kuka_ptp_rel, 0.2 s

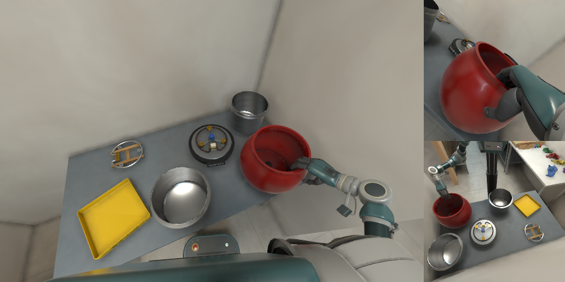R joints -27 27 40 101 91 -69 -72, 346 -391 198, 31 20 -93, 77 53 37, 55, tips 15 13 124, 21 85 126, 4 79 125, -12 79 121, -27 93 108. Torso joints 857. Base. Head -4 56. Camera 121 -10 817, 56 -4 -83, -7 -100 0

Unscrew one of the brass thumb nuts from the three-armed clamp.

PTP_REL {A1 -0.16, A2 0.31, A3 0.36, A4 0.69, A5 0.09, A6 -0.20, A7 0.84}
GRIP(53.3)
SET_index({index_x -0.3, index_y -2.0, index_z -0.3})
SET_little({little_x 0.1, little_y -3.1, little_z 0.6})
